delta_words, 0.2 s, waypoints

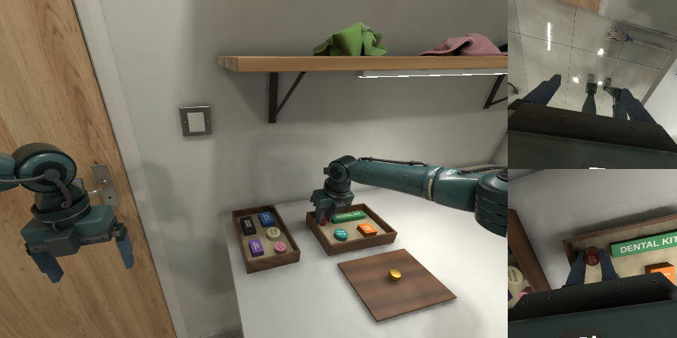R 225 467 547, -5 98 20, 97 0 24, 25. L -299 349 275, 0 100 -1, 97 0 24, 110. Base. Camera 511, 0 46 89, 100 0 0

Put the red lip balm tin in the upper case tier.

R down 3 near 2 tipnear 1 close 2 L right 0 B500500500
